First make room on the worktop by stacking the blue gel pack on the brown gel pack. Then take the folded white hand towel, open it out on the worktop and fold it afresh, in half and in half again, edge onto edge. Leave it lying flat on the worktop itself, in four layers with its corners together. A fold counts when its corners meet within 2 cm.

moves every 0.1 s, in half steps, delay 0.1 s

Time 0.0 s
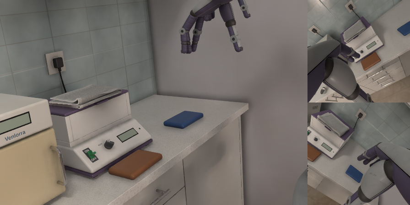C516 R553516524500600500418500557106t516488636i528615637m506616638r482616634 L532530466499600500582501442105t517512636i528385637m505384638r482384634

hold
R497506507
R492516515
R485534533500502500500
R475552550
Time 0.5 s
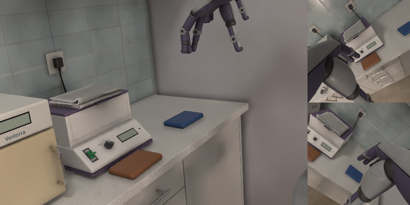C516 R551519526500600500418500557106t516488636i528615637m506616638r482616634 L532530466499600500582501442105t517512636i528385637m505384638r482384634

R471562563500502500500
R468566567500504502500
R466570570502504502500
R466570568502504502500
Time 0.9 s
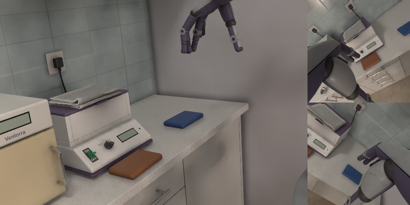C516 R545532540500600499419501559106t516488636i528615637m505616638r482616634 L532530466499600501582501442105t517512636i528385637m506384638r482384634

R466570570
R466570570500504500500
R468570567
R466570570502502502500
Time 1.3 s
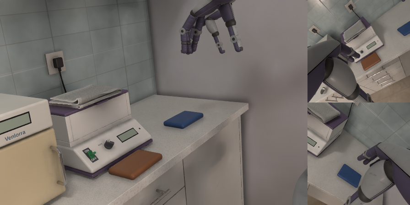C516 R538547555501600499421501561106t516488636i528615637m505616638r482616634 L532530466499600501582501442105t517512636i528385637m506384638r482384634

R466570572502504502500
R466568568
R466570568502504502500
R466572570
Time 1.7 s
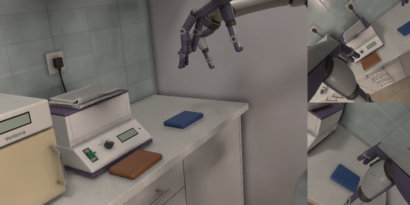C516 R531563570500600499422501562106t516488636i528615637m505616638r482616634 L532530466499600501582501442105t517512636i528385637m505384638r482384634

R464572570502502500500
R464570568502504500500
R467574562
R469582553
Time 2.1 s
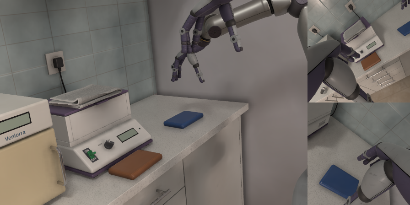C516 R523578585501600499423501564106t516488636i528615637m505616638r482616634 L532530466499600501582501442105t517512636i528385637m505384638r482384634

R471584539
R474590528
R480574517
R487554510
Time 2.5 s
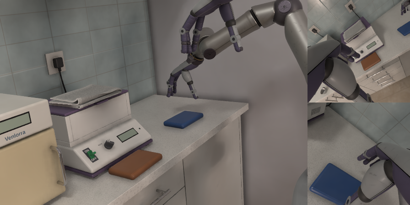C516 R518597592501600499424501564106t516488636i528615637m505616638r482616634 L532530466499600500582501442105t517512636i528385637m505384638r482384634

R493528505
hold
hold
hold
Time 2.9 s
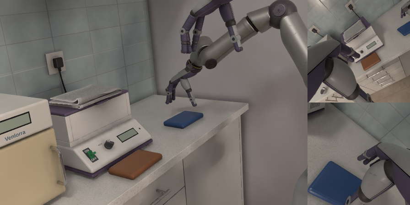C516 R517602593500600500424500564106t516488636i528615637m505616638r482616634 L532530466499600500582501442105t517512636i528385637m505384638r482384634

hold
R500516498
R499532496
R499544496
R501550496
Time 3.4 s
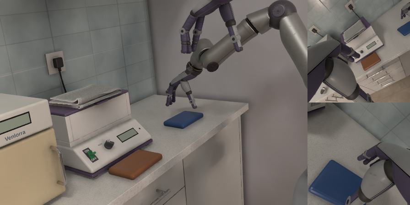C516 R517606593500600500424500564106t516488636i528615637m506616638r482616634 L532530466499600500582501442105t517512636i528385637m505384638r482384634

R501548494500500502500
R501538494500498502500
R499522496
hold
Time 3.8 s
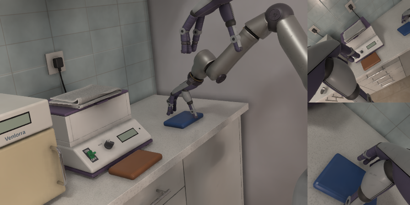C516 R517615592500600500423500564106t516488636i528615637m505616638r482616634 L532530466499600500582501442105t517512636i528385637m505384638r482384634

R500500500
hold
hold
hold
R500504500
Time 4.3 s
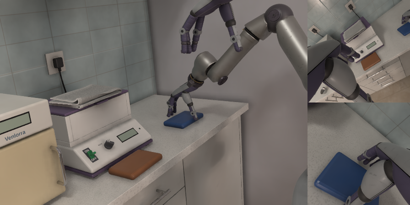C516 R517616591500600500423500564106t516488636i528615637m506616638r482616634 L532530466499600500582501442105t517512636i528385637m505384638r482384634

R500508500
R500510500
R500510500
R500510500
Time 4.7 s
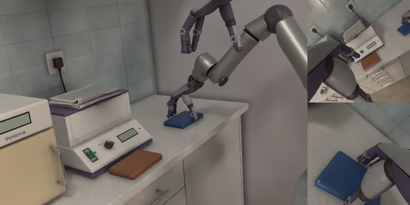C516 R517618591500600500423500564106t516488636i528615637m505616638r482616634 L532530466499600500582501442105t517512636i528385637m506384638r482384634

R500510500
R500510500
R500510500
R502510500
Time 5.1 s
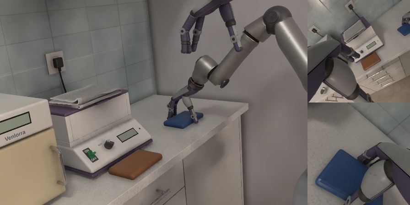C516 R517620591500600500423500564106t516488636i528615637m505616638r482616634 L532530466499600500582501442105t517512636i528385637m505384638r482384634

R502510500
R500500500
hold
hold
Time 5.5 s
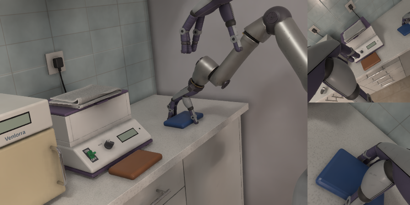C516 R517620591499600500423500564106t516488636i528615637m506616638r482616634 L532530466499600500582501442105t517512636i528385637m506384638r482384634

hold
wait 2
R500498500t500503501i500497501m500497500r500497500
R500496500t500508501i499492501m500491500r501492500
Rt500512501i499489500m500488500r501488500
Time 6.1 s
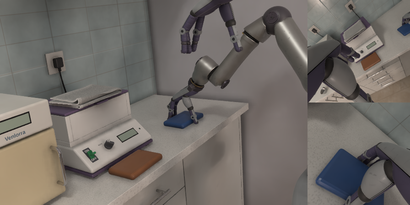C516 R517620591500600500423500564106t517489636i528613638m506614638r483614634 L532530466499600500582501442105t517512636i528385637m506384638r482384634

Rt500512500i499489500m500488500r501488500
Rt500511500i499490500m500488500r501488500
Rt500512500i499488500m500488500r501488500
Rt500513500i499489500m500488500r501488500
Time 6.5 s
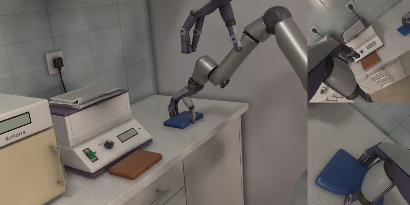C516 R517620591500600500423500564079t517503637i527599638m506599638r484599634 L532530466499600500582501442105t517512636i528385637m505384638r482384634

Rt500512500i499490500m500488500r501488500
Rt500511500i499489500m500488500r501488500
Rt500511500i499489500m500488500r501488500
Rt500505500i499488500m500487500r501488500
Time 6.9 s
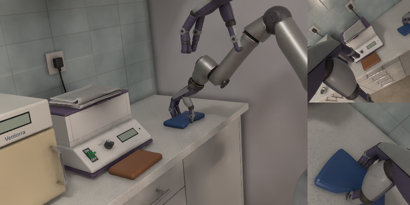C516 R517620591500600500423500564058t517512637i526587638m505585638r485586634 L532530466499600500582501442105t517512636i528385637m505384638r482384634

Rt500498500i499487500m500487500r501487499
Ri499487499m500493499r501493499
Ri499491499m500493499r501493499
Rt500508500m500497499r501493500
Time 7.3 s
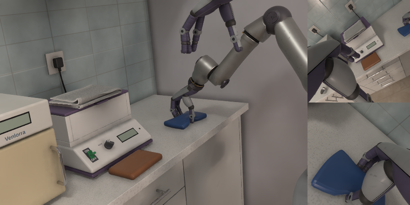C516 R517620591500600500423500564052t517507637i525575639m506575638r486575634 L532530466499600500582501442105t517512636i528385637m505384638r482384634

Rt501521499i499490497m500494498
Rt502533496i499484495m500491497
Rt502535493i498481494m500488496r501494499
Rt501531493i499483495m500488497r501492499
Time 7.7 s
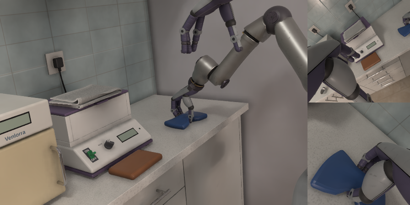C516 R517620591500600500423500564031t518521637i524567636m506569637r486571635 L532530466499600500582501442105t517512636i528385637m506384638r482384634

Rt501524494i499485496m500489498r501490499
R500498502t500512497i499490498m500492499r501490499
Rt500507499m500494500r501491499
Rt500502500i499494500m500496501r501492500
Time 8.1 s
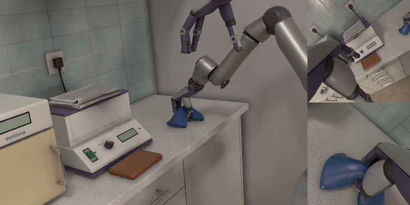C516 R517620591500600500423500564000t518542633i523554635m506555634r487560634 L532530466499600500582501442105t517512636i528385637m505384638r482384634

Rt499499501i500495500r501494500
Rt499498501i500496500m500498501
Rt499498501i500497500m500498501
Rt499498501m500499501
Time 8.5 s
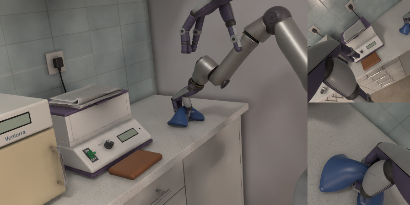C516 R517620592500600500423500564000t518537635i523553636m506552636r488555635 L532530466499600500582501442105t517512636i528385637m505384638r482384634

R500492500t499498501i500498500m500499501 L494500499
R500484500 L485500494
R500468498i500498500m500500501 L470502488502502502500
R499454496t500501500 L453504485503502504500
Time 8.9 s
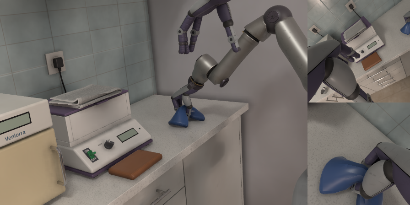C516 R517618592500600500423500564003t517532636i523553637m506551637r488554635 L530530465499600501582501442105t517512636i528385637m506384638r482384634

R495446482 L440504481503502504500
R490454463 L437504481503504504500
R481468438 L434504477505504505500
R472480417 L432506478
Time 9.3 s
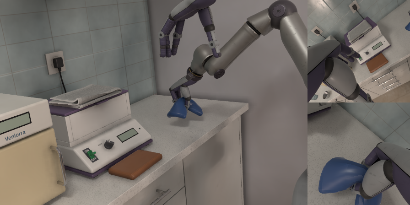C516 R515608586499600500423499564005t517531637i523553637m505551637r488554635 L517531461497600503580504440105t517512636i528385637m506384638r482384634

R465486402 L428506476503502504500
R465488400 L430504478503502506500
R465488398 L430504476505502505500
R467488400 L430504478505504505500
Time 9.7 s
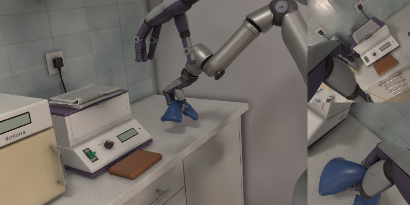C516 R508605566500600501423499564005t517531637i523553637m505551637r488555635 L501532456494600505579508439105t517512636i528385637m505384638r482384634

R465488398 L428506476503504506500
R465488402 L432504478503502506500
R459492403 L430504478503502506500
R452496410500496500500 L432504480503502506500
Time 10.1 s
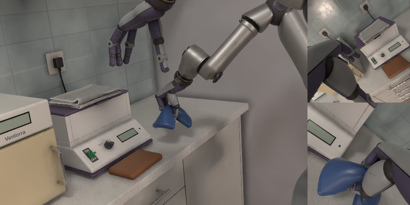C516 R500603544500600501423499564005t517531637i523553637m505551637r488554635 L485533452491599508577512437105t517512636i528385637m505384638r482384634

R444500411 L432506480503502504500
R441502414498496498500 L436504477503504504500
R436504412498494498500 L434504477503504504500
R437504414 L432504480505502505500
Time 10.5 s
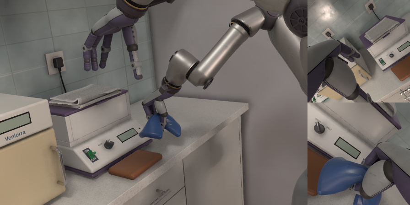C516 R488603524500600500421500562005t517531637i523553637m505551637r488554635 L471535447489599510575515435105t517512636i528385637m506384638r482384634

R439504416500496500500 L434504479505502505500
R439504416500494500500 L434504479503502504500
R446508425 L443504482503502504500
R456514438498496500500 L451504485503502504500
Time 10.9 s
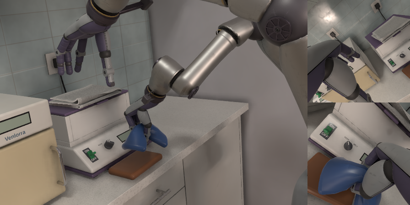C516 R475605506500600501419500559005t517531637i523553637m506551637r488554635 L456536443486598513573519435105t517512636i528385637m505384638r482384634

R471516458 L470502488
R485516480 L485502496
R495510497
L498500500
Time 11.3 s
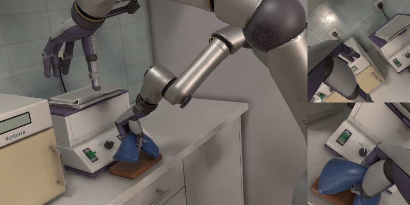C516 R470608498500600500418500558005t517531637i523553637m505551637r488554635 L451536441485598514573521434105t517512636i528385637m506384638r482384634

hold
hold
hold
hold
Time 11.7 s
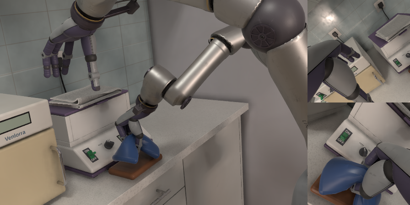C516 R470609499500600500418500558005t517531637i523553637m505551637r488554635 L450536441485598514573521434105t517512636i528385637m505384638r482384634

hold
hold
hold
hold
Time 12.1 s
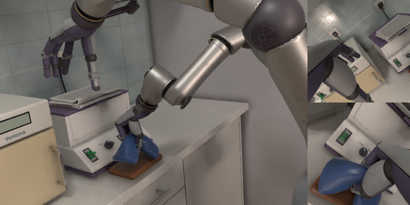C516 R470609499500600500418500558005t517531637i523553637m505551637r488554635 L450536441485598514573521434105t517512636i528385637m505384638r482384634

hold
hold
hold
hold
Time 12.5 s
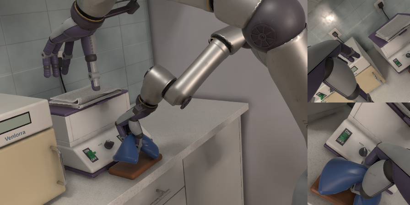C516 R470609499500600500418500558005t517531637i523553637m506551637r488554635 L451536441485598514573521434105t517512636i528385637m506384638r482384634

hold
hold
hold
hold
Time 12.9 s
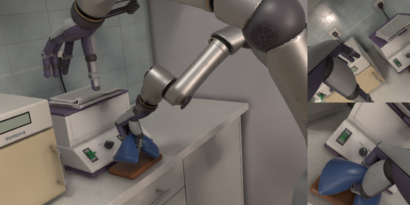C516 R470609499500600500418500558005t517531637i523553637m506551637r488554635 L451536441485598514573521434105t517512636i528385637m505384638r482384634

hold
hold
hold
hold
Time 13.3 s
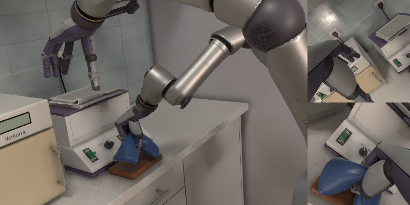C516 R470609499500600500418500558005t517531637i523553637m506551637r488554635 L451536441485598514573521434105t517512636i528385637m505384638r482384634

hold
hold
hold
hold
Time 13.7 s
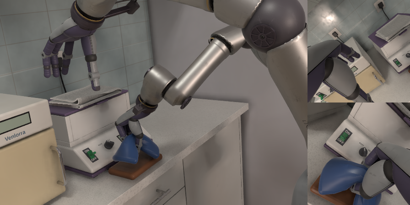C516 R470609499500600500418500558005t517531637i523553637m505551637r488554635 L451536441485598514573521434105t517512636i528385637m506384638r482384634

hold
hold
hold
hold
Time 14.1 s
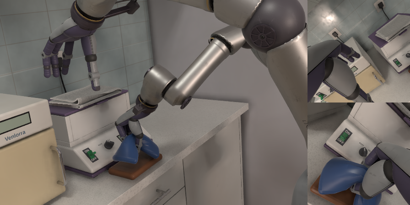C516 R470609499500600500418500558005t517531637i523553637m506551637r488554635 L451536441485598514573521434105t517512636i528385637m506384638r482384634

hold
hold
R500510500
R500522500
R500526500
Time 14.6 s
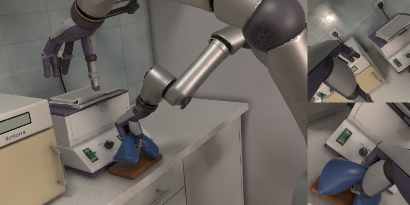C516 R470609499500600500418500558005t517531637i523553637m506551637r488554635 L451536441485598514573521434105t517512636i528385637m505384638r482384634

R500524500
R500514500
R500504500
hold
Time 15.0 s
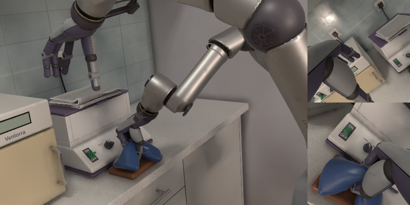C516 R470614499500600500418500558005t517531637i523553637m506551637r488554635 L451536441485598514573521434105t517512636i528385637m505384638r482384634

hold
hold
hold
R500500500t499501500i500499500m500502501r500499499
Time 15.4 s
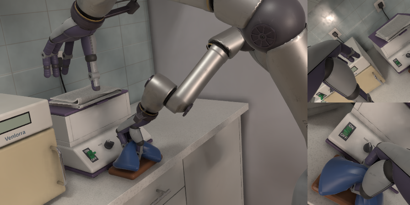C516 R470615499500600500418500558005t517531637i523553637m505551637r488554635 L451536441485598514573521434105t517512636i528385637m506384638r482384634

Rt499491502i501515504m500515504r499514503
Rt499475501i504540504m500536504r497536503
Rt500468499i505550500m500553499r496545500
Rt500473498i503535497m500542496r497534497
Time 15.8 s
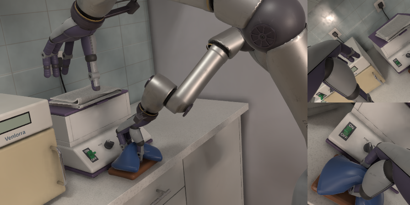C516 R470615499500600500418500558035t517519639i524572642m505568641r486571638 L451536441485598514573521434105t517512636i528385637m505384638r482384634

Rt500483497i502521494r498521496
R498500502502500500500t500490497i502516494m500516496
Rt500498499i501513495m500516497r499513497
Rt500503501i501513496m500517498r499514496
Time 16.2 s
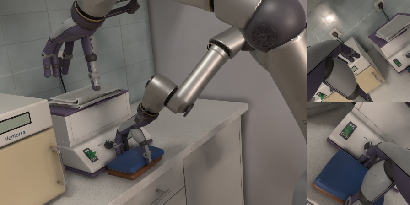C516 R470615498501600500418501558096t517490636i527603639m505601638r484602635 L451536441485598514573521434105t517512636i528385637m505384638r482384634

Rt500505501i501513496m500517498r499514496
Ri501513497m500518499r499515496
R489496510t500502501m500518499r499515497
Ri501513498m500519499
